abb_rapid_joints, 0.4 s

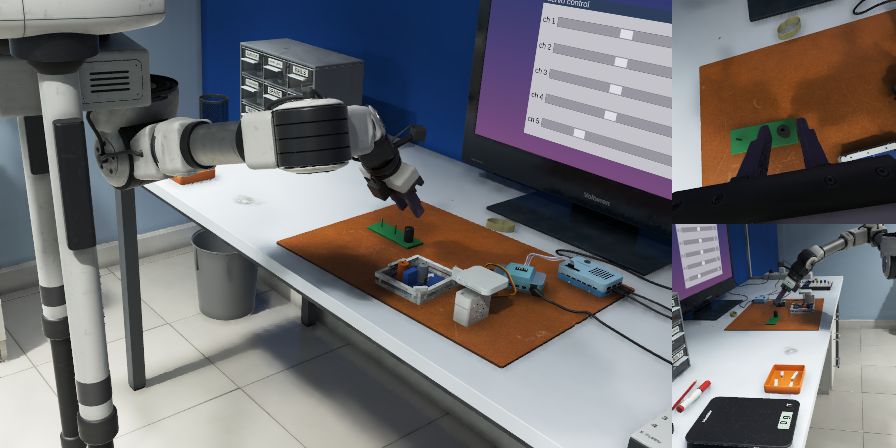R joints 72 107 -96 128 -113 50 59, 747 -25 838, 60 12 -79, 20 -98 0, 32. Torso joints 519. Base. Camera -45 -1137 1384, 45 80 -40, 88 -47 5
MoveAbsJ [71.7,107.0,-95.9,128.4,-113.0,50.2,58.6], vmax, fine, tool0;
g_MoveTo 31.7;
Set_torso [519.2];
Set_base [0.0,0.0,0.0];

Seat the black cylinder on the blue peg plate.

MoveAbsJ [66.4,105.1,-98.0,128.3,-120.5,57.7,73.0], vmax, fine, tool0;
Set_base [-0.1,0.0,0.0];
